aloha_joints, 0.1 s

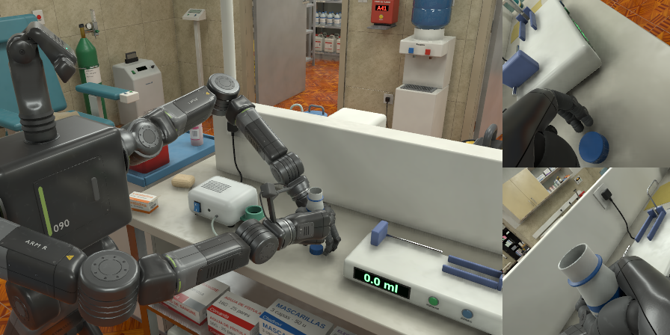R joints 76 -17 -92 59 -92 3 -109, 415 402 192, -41 89 -19, 91 42 0, 0, tips 15 49 118, 20 55 124, 4 50 122, -12 50 121, -28 54 109. L joints 29 99 -57 111 67 -26 31, 370 490 19, 0 0 -100, -100 0 0, 52, tips 14 -13 124, 23 -80 125, 6 -80 125, -10 -40 66, -21 -39 60. Torso joints 331. Camera 893 -465 750, -55 72 -42, 80 60 -3
[0.506, 1.733, -1.000, 1.931, 1.164, -0.449, 0.541, 0.54, 0.014, -0.013, 0.124, 0.023, -0.080, 0.125, 0.006, -0.080, 0.125, -0.010, -0.040, 0.066, -0.021, -0.039, 0.060, 1.318, -0.292, -1.607, 1.029, -1.608, 0.050, -1.895, 0.00, 0.015, 0.049, 0.118, 0.020, 0.055, 0.124, 0.004, 0.050, 0.122, -0.012, 0.050, 0.121, -0.028, 0.054, 0.109, 0.331]

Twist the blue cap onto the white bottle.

[0.504, 1.727, -1.004, 1.930, 1.147, -0.447, 0.554, 0.54, 0.015, -0.013, 0.124, 0.023, -0.080, 0.125, 0.006, -0.081, 0.125, -0.010, -0.040, 0.066, -0.021, -0.039, 0.060, 1.319, -0.291, -1.607, 1.029, -1.608, 0.052, -1.895, 0.00, 0.019, 0.067, 0.109, 0.020, 0.038, 0.117, 0.005, 0.047, 0.120, -0.011, 0.048, 0.120, -0.028, 0.054, 0.109, 0.331]
